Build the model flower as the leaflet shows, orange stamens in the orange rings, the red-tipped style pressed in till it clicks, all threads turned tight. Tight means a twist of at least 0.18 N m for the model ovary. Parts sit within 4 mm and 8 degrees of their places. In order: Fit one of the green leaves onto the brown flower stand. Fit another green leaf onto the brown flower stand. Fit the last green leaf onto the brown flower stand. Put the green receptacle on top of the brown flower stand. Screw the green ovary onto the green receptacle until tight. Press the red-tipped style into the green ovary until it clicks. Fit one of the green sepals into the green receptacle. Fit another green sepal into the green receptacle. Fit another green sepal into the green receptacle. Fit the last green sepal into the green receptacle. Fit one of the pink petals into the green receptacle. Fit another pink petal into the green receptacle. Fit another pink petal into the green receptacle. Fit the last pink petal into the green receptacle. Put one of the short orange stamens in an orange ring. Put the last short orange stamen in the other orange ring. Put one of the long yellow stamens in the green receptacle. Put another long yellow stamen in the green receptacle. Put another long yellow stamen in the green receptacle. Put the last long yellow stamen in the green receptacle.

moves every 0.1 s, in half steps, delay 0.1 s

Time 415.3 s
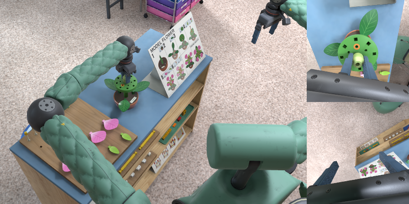C550 R635717530500600500420500440110e728706457 L482779515500600500562500422026e424707402

L500498498500546500500
L500498498500592500500e506526513
L500498498500608500500
L500498498500610500500e509522515
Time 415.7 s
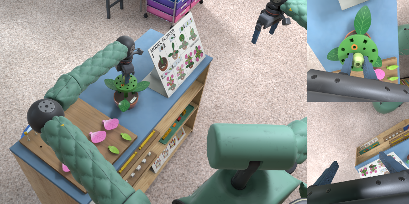C550 R635717529500600500420500440110e728706457 L482779515500600500533500406026e424709402

L499498496500606500500
L501498496500606500500e509522515
L499498496500606500500
L501498496500608500500e509524515
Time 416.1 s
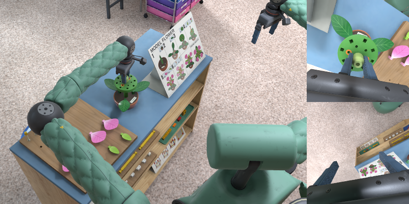C550 R635717530500600500420500440110e728706457 L482780515500600500454500411026e423712402

L499498496500608500500
L499498496500606500500e508518513
L499498496500606500500
L501498496500608500500e508516511
